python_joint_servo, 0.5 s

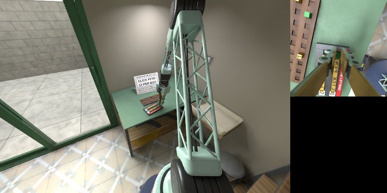R joints 28 46 111 0 24 -125, 668 -342 63, 0 0 -100, -99 -13 0, 13. Torso joints 144. Base. Camera 56 171 804, 68 -35 -64, -46 -89 0
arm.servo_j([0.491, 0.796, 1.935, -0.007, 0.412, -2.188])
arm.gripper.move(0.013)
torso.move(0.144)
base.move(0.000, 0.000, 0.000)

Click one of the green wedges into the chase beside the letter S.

arm.servo_j([0.491, 0.812, 1.936, -0.007, 0.394, -2.188])
arm.gripper.move(0.000)
